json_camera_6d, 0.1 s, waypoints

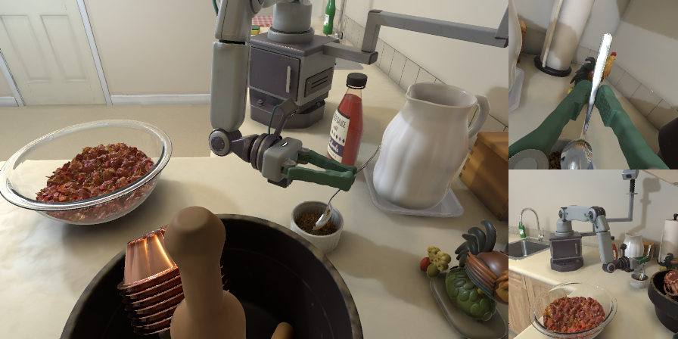R 138 12 479, 87 29 -40, -49 36 -80, 7. Camera 432, 1 -81 -59
{"arm": {"position": [0.138, 0.012, 0.479], "rotation": [0.090, -0.888, -0.451, -0.486, 0.356, -0.798], "gripper": 0.007}}

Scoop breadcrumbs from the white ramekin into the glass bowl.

{"arm": {"position": [0.141, 0.019, 0.483], "rotation": [0.110, -0.898, -0.426, -0.486, 0.325, -0.811], "gripper": 0.000}}
